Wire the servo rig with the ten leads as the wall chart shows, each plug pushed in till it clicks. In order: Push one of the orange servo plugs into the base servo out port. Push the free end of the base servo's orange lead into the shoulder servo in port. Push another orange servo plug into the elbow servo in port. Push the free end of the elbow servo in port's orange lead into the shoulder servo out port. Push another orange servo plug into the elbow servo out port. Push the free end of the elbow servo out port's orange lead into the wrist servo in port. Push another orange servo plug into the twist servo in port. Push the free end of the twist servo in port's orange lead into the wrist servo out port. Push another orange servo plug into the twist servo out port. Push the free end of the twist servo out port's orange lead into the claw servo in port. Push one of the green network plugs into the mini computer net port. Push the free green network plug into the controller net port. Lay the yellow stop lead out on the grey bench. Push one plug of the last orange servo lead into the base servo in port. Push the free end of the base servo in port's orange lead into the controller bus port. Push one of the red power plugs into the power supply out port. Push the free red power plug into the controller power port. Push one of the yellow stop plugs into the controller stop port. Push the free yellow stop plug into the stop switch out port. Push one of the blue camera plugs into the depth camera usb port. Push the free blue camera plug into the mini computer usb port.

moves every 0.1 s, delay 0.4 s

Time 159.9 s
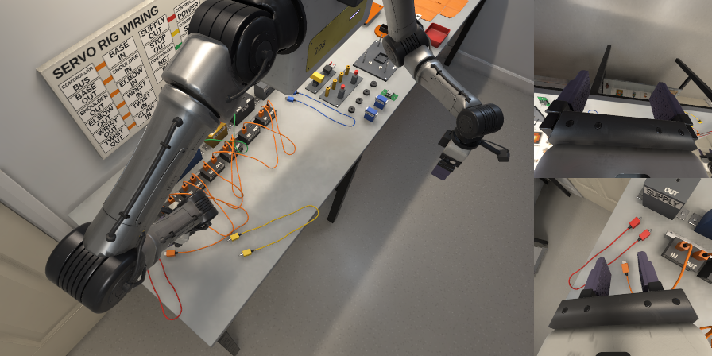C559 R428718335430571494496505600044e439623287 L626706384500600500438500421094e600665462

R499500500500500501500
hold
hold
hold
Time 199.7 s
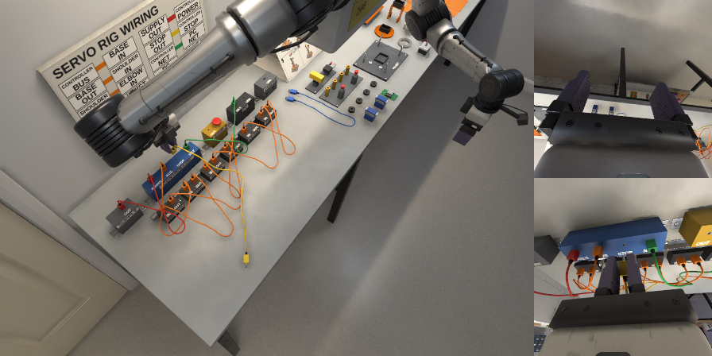C559 R426715405510599491561501579015e434619346 L649706414500600500438500421094e623666491

hold
hold
R499505501495500495500
R497510502491500489500
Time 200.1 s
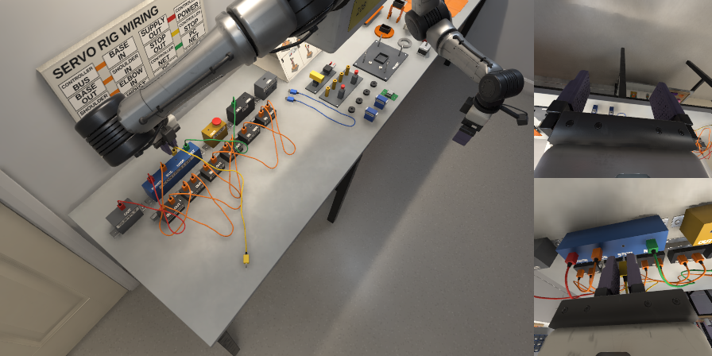C559 R426715405511599491562500579015e434619346 L649706414500600500438500421094e623666491

R496513504490500486500
R497512503491500487500
R499509501494500492500
R500506501
R500506500
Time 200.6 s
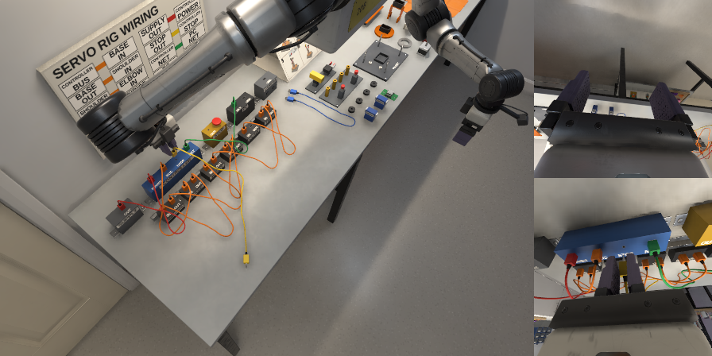C559 R426718406519597485562500579015e433621351 L649706414500600500438500421094e623666491

R500508500
R500508500
R500508499
R500509499
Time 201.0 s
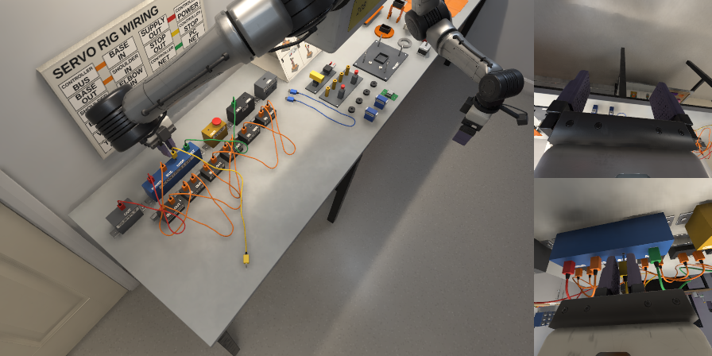C559 R425722406530592477561500579015e432626359 L649706414500600500438500421094e623666491

R500510499
hold
R500505499
hold
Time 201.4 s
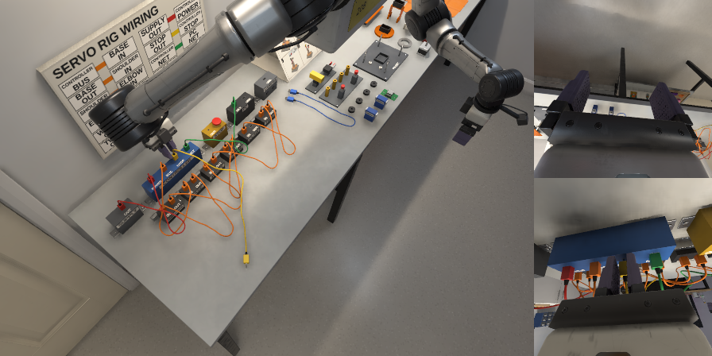C559 R425724406531592477562500579015e433627360 L649706414500600500438500421094e623665491

hold
R500503499500501502514
R500501499500501502507
hold
R500500499501500501500
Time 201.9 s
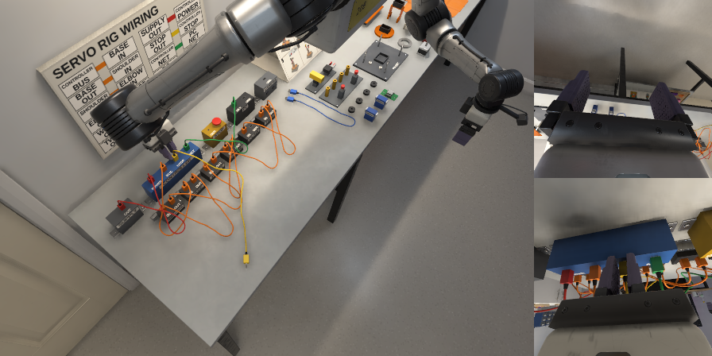C559 R425726407531592476561499579015e433628361 L649706414500600500438500421094e623665491

hold
hold
hold
hold
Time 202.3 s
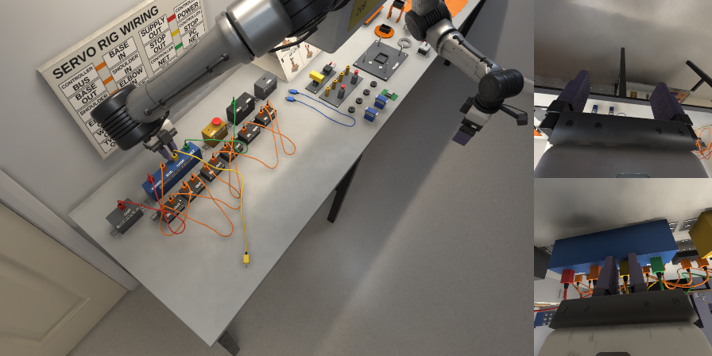C559 R425726406530592476562500578028e433628361 L649706414500600500438500421094e623666491

R500497500499498501500
R500492499498495503500
R499483498497491507500
R498476497495487510500
R500472494494485511500e499485481
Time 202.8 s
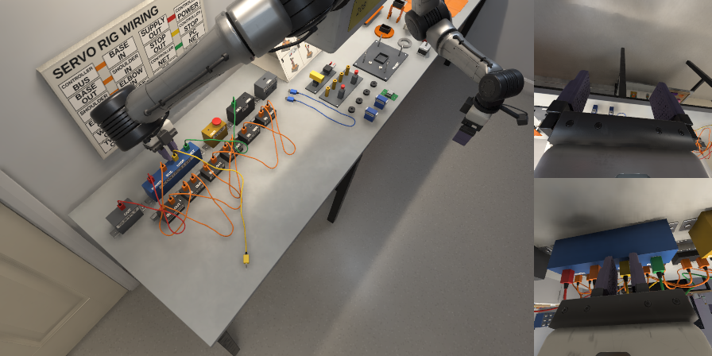C559 R425726406530593476562500578022e433628361 L649706414500600500438500421094e623666491

R504472490494485511500
R510478483494485511500
R514484477494485511522
R518489473494485511500
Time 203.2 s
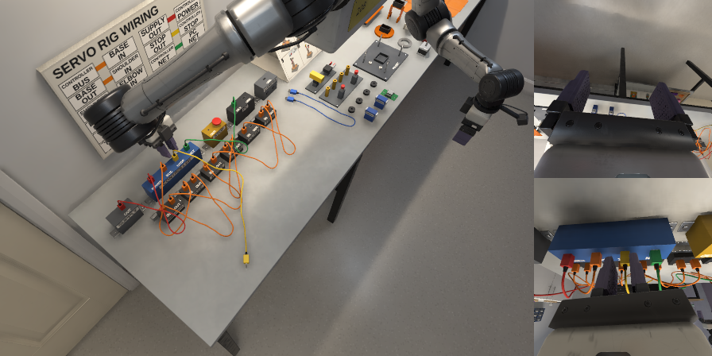C559 R425719406524594476552509585022e432624357 L649706414500600500438500421094e623666491

R519491472494484511500
R519493473494484511500
R519495473494485511500
R519496472494485511500
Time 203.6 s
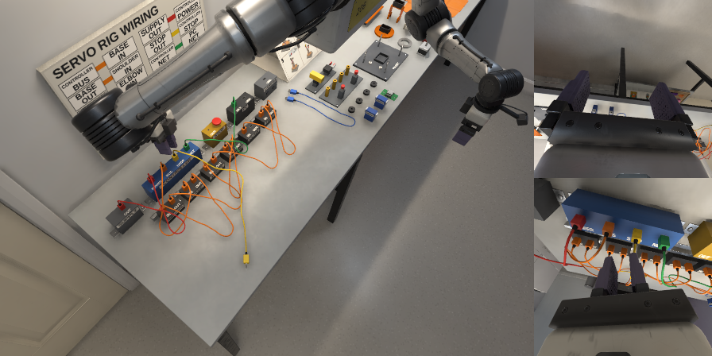C559 R428710399514595472529523593022e433617347 L649706414500600500438500421094e623666491

R519496472494485511500
R520496472494485511500
R520497472494485511500
R520498472494484511500
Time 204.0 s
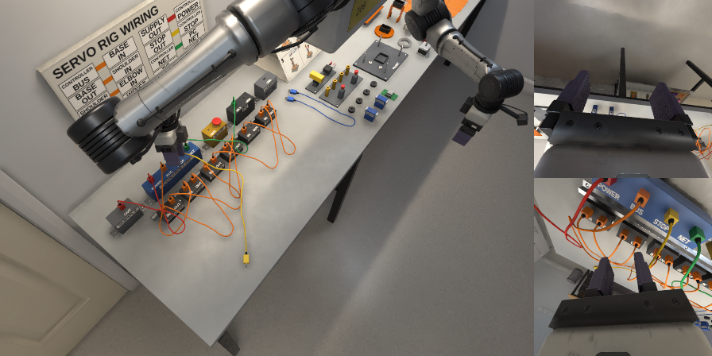C559 R436706388506594466503533594039e436613338 L649706414500600500438500421094e623666491

R520498472494484512500
R521498473494485512500
R522499473494485511500
R521499473494485511500
